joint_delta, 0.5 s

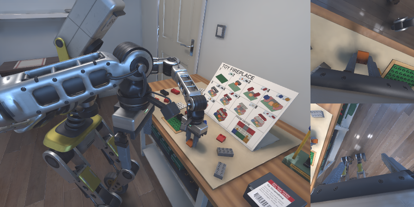R joints 135 49 -112 101 121 -98 49, 402 -233 284, 0 0 -100, 0 -100 0, 110. L joints 90 23 -102 80 -88 79 -69, 505 97 31, 0 0 -100, -82 57 0, 31. Torso joints 344. Base. Camera 545 -502 588, -29 80 -52, 94 35 1

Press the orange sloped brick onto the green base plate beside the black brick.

R500499500500500500501500 L543556501571525518499487 B500500500
